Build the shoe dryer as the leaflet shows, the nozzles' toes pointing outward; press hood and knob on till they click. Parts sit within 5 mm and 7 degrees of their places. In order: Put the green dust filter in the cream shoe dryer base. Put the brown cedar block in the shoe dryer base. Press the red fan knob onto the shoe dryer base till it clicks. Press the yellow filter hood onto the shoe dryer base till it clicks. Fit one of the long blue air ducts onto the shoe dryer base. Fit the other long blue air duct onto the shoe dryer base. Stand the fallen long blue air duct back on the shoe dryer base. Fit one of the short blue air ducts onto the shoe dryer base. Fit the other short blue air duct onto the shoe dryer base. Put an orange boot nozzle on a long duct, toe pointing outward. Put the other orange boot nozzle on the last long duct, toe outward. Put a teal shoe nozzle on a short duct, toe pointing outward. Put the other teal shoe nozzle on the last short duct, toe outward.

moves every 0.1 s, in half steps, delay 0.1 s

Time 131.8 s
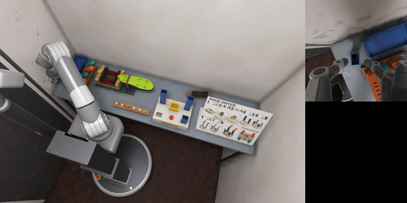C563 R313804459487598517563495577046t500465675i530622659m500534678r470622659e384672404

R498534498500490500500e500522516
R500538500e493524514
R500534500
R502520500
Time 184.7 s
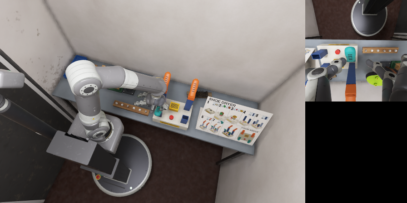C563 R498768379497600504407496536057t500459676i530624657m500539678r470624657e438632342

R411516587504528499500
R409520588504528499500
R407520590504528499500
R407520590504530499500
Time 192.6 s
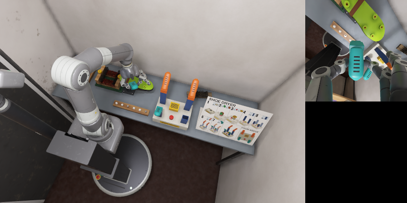C563 R469757410510599487593496536037t500469675i530595676m500529678r470595676e427631347

R612482443498524498500
R612482441498524498500
R612482441500526498500
R612482441500526498500
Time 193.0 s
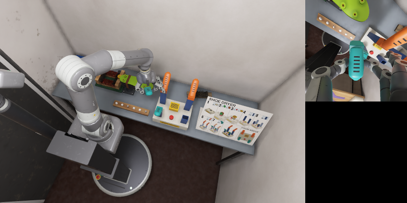C563 R493753397507599484598496517037t500469675i530595676m500529678r470595676e430632347

R610482439498524498500
R610484441498524498500
R612486441500524498500
R612494441500524498500
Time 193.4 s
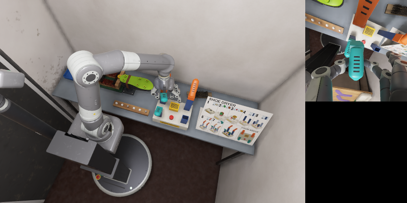C563 R517749384503598483600496498037t500469675i530595676m500529678r470595676e437633354

R610506439500526498500
R606528444500524498500
R597552448500522498500
R577578459500518498500
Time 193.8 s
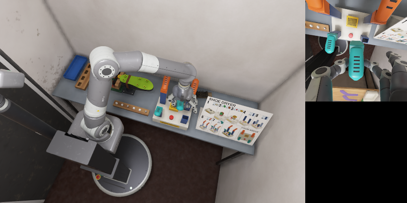C563 R541753371500598482598497479037t500469675i530595676m500529678r470595676e452640365

R555602470499512496500
R531600483499506496500
R511580495
R500550502
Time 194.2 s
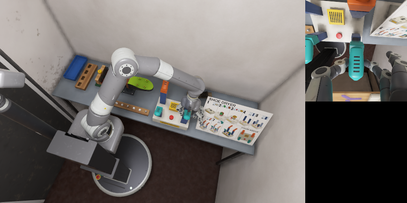C563 R552773365498598481596496471037t500469675i530595676m500529678r470595676e469651373

R496520501
R496502501502500498500
R498498502
hold
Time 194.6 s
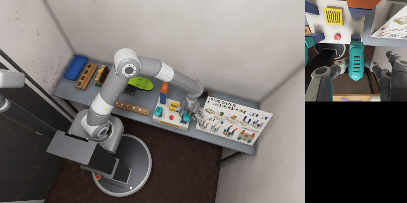C563 R552777365499598482596495471037t500469675i530595676m500529678r470595676e471653375

hold
hold
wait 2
R498506500
R496510501502500500500
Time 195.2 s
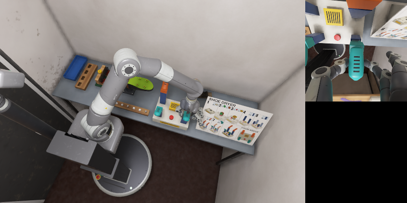C563 R552777365500598482596495472037t500469675i530595676m500529678r470595676e471653374

R498510500
R500508498
R500512498
R498516500
